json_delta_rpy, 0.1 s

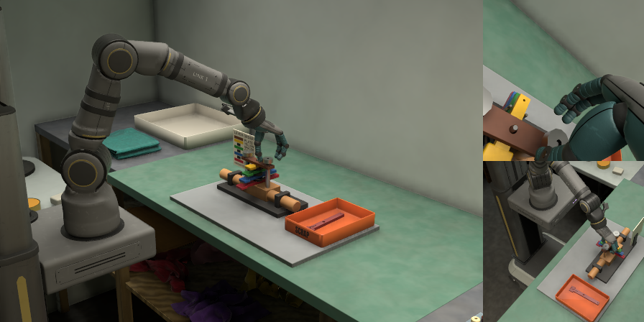R 522 -115 145, -1 0 -100, 97 -25 -1, 38, tips 13 14 105, 20 65 105, 6 65 105. Base. Camera -522 -1301 711, 59 73 -34, 78 -63 -1

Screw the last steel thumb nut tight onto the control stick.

{"arm": {"position": {"x": 7.9, "y": -2.1, "z": -0.2}}}
